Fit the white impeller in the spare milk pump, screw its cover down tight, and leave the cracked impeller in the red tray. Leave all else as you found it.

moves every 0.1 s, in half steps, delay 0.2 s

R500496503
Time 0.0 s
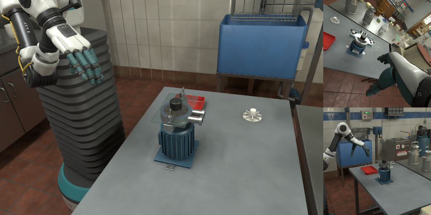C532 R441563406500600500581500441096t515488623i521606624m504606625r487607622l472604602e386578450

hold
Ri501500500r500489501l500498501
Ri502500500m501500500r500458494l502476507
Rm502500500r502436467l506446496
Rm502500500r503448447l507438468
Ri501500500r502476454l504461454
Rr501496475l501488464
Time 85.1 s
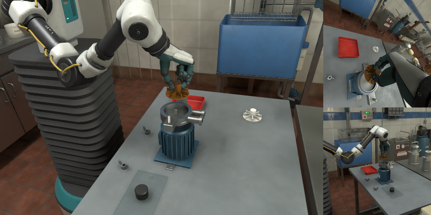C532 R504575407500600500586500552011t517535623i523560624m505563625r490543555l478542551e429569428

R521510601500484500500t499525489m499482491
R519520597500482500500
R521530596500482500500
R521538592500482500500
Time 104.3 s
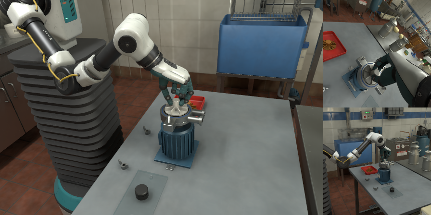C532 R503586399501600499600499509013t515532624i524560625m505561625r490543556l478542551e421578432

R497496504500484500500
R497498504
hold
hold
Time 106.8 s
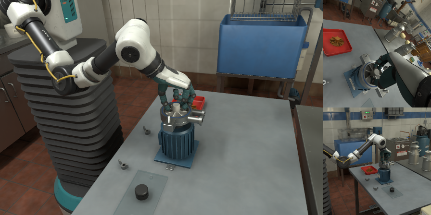C532 R503590399500600500597500522036t514522624i524573625m506573625r490541560l479539554e420577430

R499434503t500498500i499501500m500501500r500500502l500500503
R485436483493504490500t500494500i499506500m500506500r500500502
R465466459483508479500t500494500r500500502
R450492442475512466500i500504500
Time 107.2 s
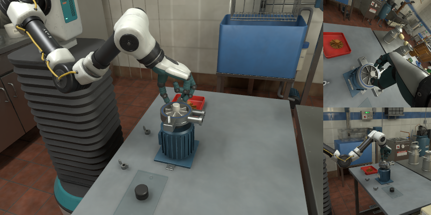C532 R503581399501600499598499522037t515521624i524573625m506573625r490541564l479539559e422574429

R447506441470514457500r500499501
R448514443469516455500r500499501
R452520445472516456500
R455528444478516459500
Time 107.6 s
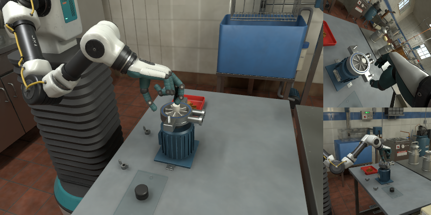C532 R494580385526594479596477515047t515516624i523578625m506578625r490541566l479539559e400580419

R451540435488520466500
R450552428503522479500
R456562430520522499500
R465566437531524518500
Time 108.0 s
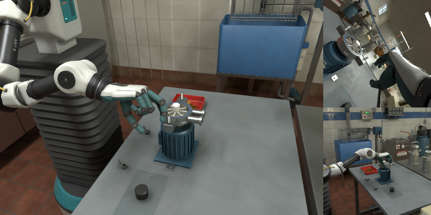C532 R484587371546581463588453506048t515515624i523578625m506578625r490540566l479539559e370578413

R478566449535522532500
R485570463539518539500
R492572475540516543500
R497566484534514539500
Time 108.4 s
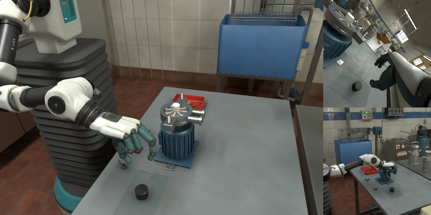C532 R477603358527594478593469482048t515515624i523578625m506578625r490540566l479539559e370576411

R499554494522510527500
R497536499511506515500
R498516501505502506500
R498504501
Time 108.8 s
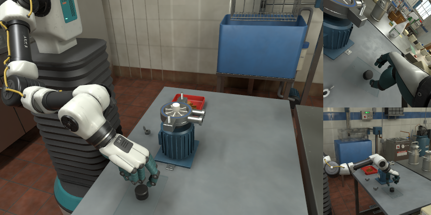C532 R475617356503600499595497469048t515515624i523578625m506578625r490540566l479539559e388578414

R499498503498500501500
hold
hold
hold
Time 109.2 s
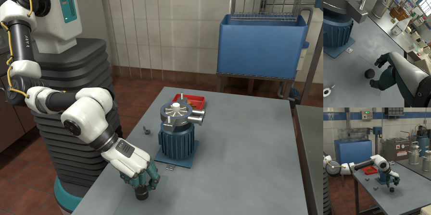C532 R475619356500600500595499469048t515515624i523578625m506578625r490540566l479539559e391578414

hold
R499516503
R502538504
R502542504
R502532504500500500500t500505500i500495500m500495500
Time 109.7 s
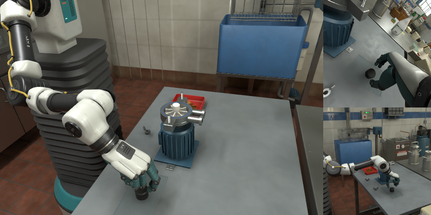C532 R475622356500600500595499469048t515515624i523578625m506578625r490540566l479539559e392578415

R499518503
R497508504t500505500i500495500
Rt500505500i500495500m500495500
Rt500504500i500495500
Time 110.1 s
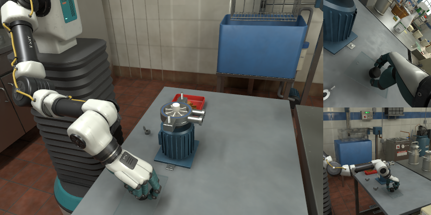C532 R476629356500600500595500469039t515520624i523573625m506574625r490540566l479539559e394580417

Rt500504500i500495500m500496500
Rt500504500i501500500m500496500
Rt500500499i500501500m500496500
Rt500501500i500498500m500501500
Rt501509498i499494499m500497499r500500499l500500499
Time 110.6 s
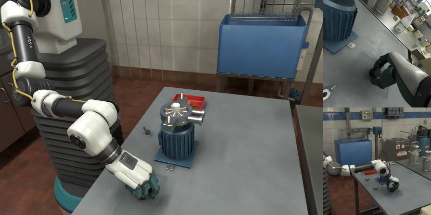C532 R476629356500600500595500469032t515523625i524570626m506569625r490540566l479539559e394580417

Rt501518496i499490498m500494498r500500497l500500497
R499494503t502523494i499489497m500490497l501500497
R499486503r500500497
R499474503i498488497m499490497r500500497l501501497
R498462501t502521494
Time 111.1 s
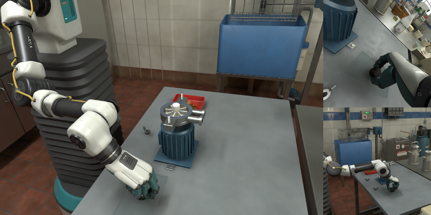C532 R476629356500600500595500469028t515525624i524569626m507568625r490540563l479539557e394580417

R498454501r500500497
R499434503r500500497l500500498
R500416504
R503400507
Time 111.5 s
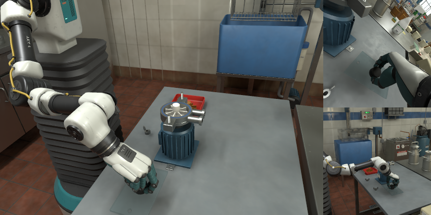C532 R475621356500600500595500469028t515525624i523569626m506568625r490540560l479540554e392579416

R505392511r500501498l500501498
R508388516
R511390523501502502500
R517396532r499501499l500501499
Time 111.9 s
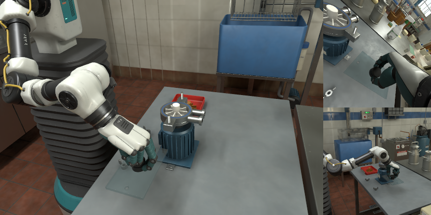C532 R476600357500600499595499469028t515525624i523569626m506568625r490540558l479540552e391574411

R525402543
R535416559
R543430572m500491496r500502499
R550448582
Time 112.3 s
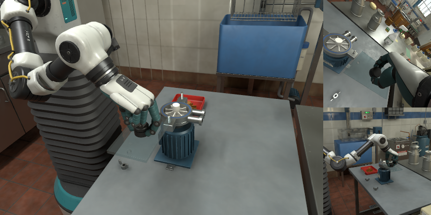C532 R481579365500600500595500468028t515525624i523569626m506568625r490541556l478542551e398570410

R554464590
R555482591
R555494591
R550516582500500500500
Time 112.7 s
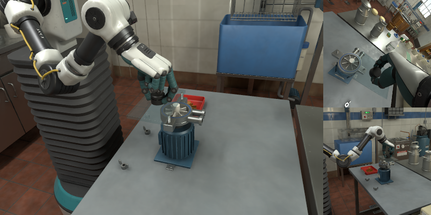C532 R492570382500600500595500468028t515525624i523568626m506568625r490543556l478542551e415571420

R542534569
R523542542
R508534516
R498520501
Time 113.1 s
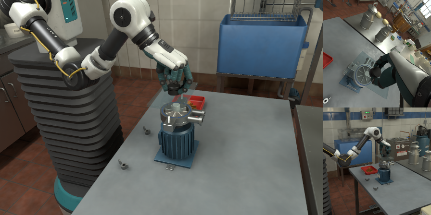C532 R503575399500600500595500468028t515525624i523569626m506568625r490543556l478542551e427576436

R498506501
hold
hold
hold
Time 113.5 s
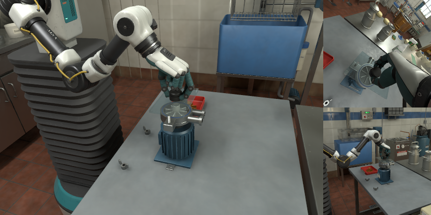C532 R503580399500600500595500468028t515525624i523568626m506568625r490543556l478542551e425578438

R497496504
hold
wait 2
R499500503
R500506500499498498500
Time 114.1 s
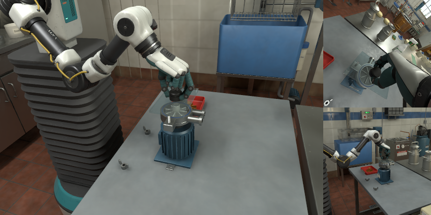C532 R503580399500600500595500468028t515525624i523568626m506568625r490543556l478542551e425579438

R500508500
R498506501
Rt501521494m500491497
R497498504
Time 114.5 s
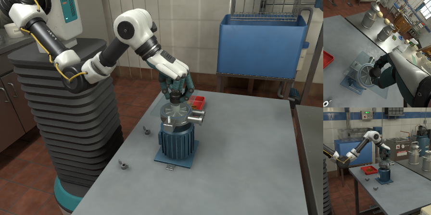C532 R503582399500600500595500469028t515525624i523568625m506568625r490543556l478542551e424579438

hold
R499496503
hold
hold
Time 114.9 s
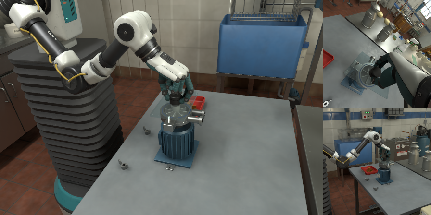C532 R503583399500600500595500469028t514525624i523568626m506568625r490543556l478542551e424580438

R499506503
R499516503
R497518504
R497514504
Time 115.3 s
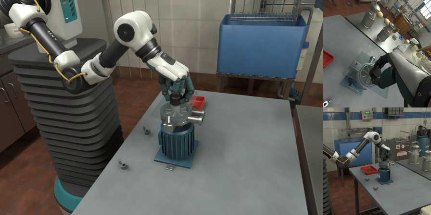C532 R503583399501600500595499469028t514525624i523568626m506568625r490543556l478542551e424580439

R499506503
R499500503
hold
hold
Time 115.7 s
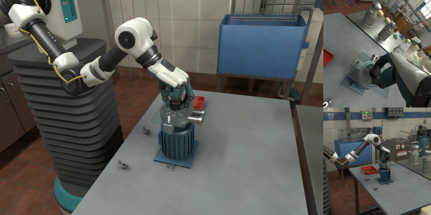C532 R503587399500600500595500469028t514525624i523568626m506568625r490543556l478542551e422582439

Rt501511498i500494499m500495499
Rt501500500i500499500m500499500
Rt500498500i500502500m500502500
Rt500496500i499504500m500504500
Rt500492500i500509500m500509500r500499502l500499501
R499496503r500497503l501498505
Rt500495500i500505500r500499505l500499504
Rt500499500i500501500r500499503l501498504
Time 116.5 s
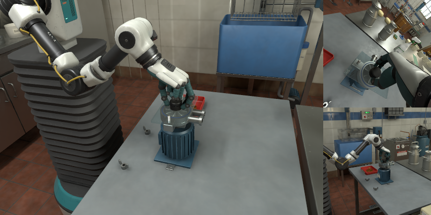C532 R503587399500600500595500469037t514520625i523573626m506572625r490543556l478542551e422582439

R499490503r500501505l500499505
R499458503r500499505
R494430501499498498500t501506500i500494500m500495500r500499505
R470444492495484494500
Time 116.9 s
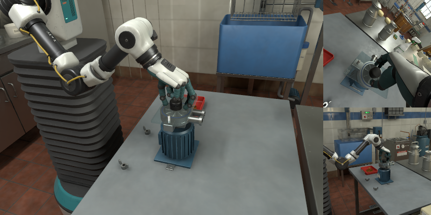C532 R503587399500600500595500469047t514516625i524578626m506578625r490541561l479539556e422582439

R442476486488468488500i500494500m500495500
R429502481482456482500t500505500i500494500m500495500
R430514483478452482500t500504500m500495500
R433520485475450481500t500502499i500497499m500499499
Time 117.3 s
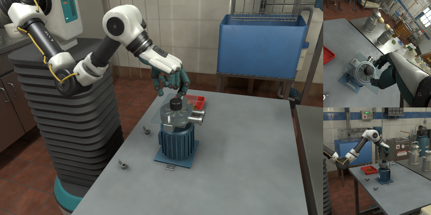C532 R497577397505600495598494481036t515521625i524572626m506573625r490540566l478539559e417581431

R436526486474450483500t500509498i500495499m500495499r500500499l501500499
R434532487474452488500t500501500i500500499m500499500r499500500l501500501
R436538486476452492500i500501500r500500501
R434550483483454501500t500497501r500500501l500500501
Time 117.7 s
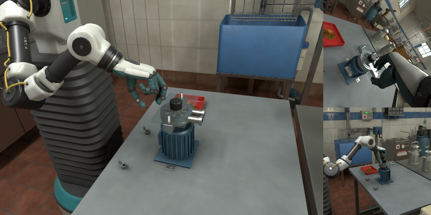C532 R483582392522596482596481519027t515526624i524567625m506569625r490540566l478539559e383578413

R432562479490456511500
R442576477501464520500
R453584476512472530500
R467588482519480535500
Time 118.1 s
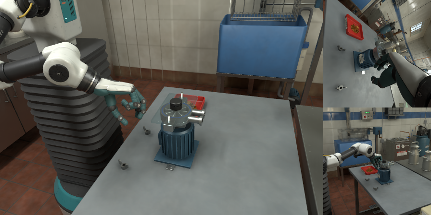C532 R469593388529593478584486553027t515526624i524568625m506568625r490540566l479539560e358555400

R478592491524486537500
R490576498520492528500
R496554502510496517500
R496528502503498510500
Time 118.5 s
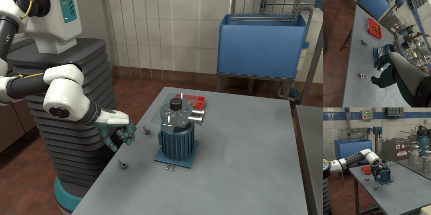C532 R460613384509599494576497565027t515526624i524568625m506568625r490540566l479539560e369569406

R496512502
hold
hold
hold
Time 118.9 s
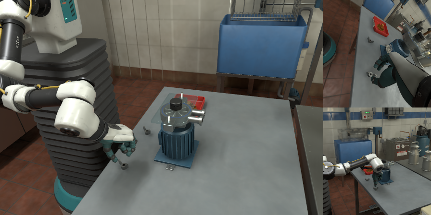C532 R460622384500600500574500567027t515526624i524568625m506568625r490540566l479539560e378575410

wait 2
R500502504502484499500
R502510504502468499500
R502522504500470500500
R501530502498482501500
